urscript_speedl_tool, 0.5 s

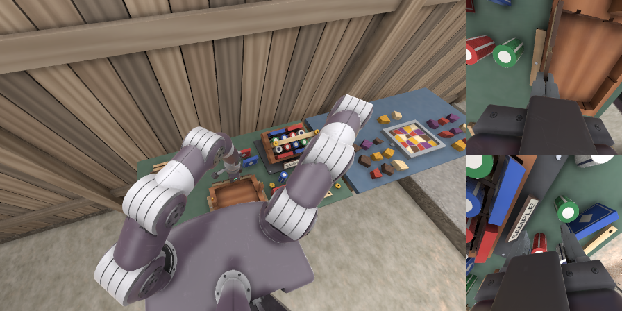R 398 804 448, 0 100 0, 88 0 -48, 57. L -6 815 354, 0 100 0, 31 0 -95, 5. Base. Camera 904, 0 85 52, 100 0 0

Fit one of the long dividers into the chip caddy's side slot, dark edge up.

speedl(in_tool([0.000, 0.000, 0.000, 0.00, 0.00, 0.00]), a=5) # right
rq_move(99) # right
speedl(in_tool([0.000, 0.002, 0.008, 0.00, 0.00, 0.00]), a=5) # left
rq_move(254) # left
set_base([0.000, 0.000, 0.000])
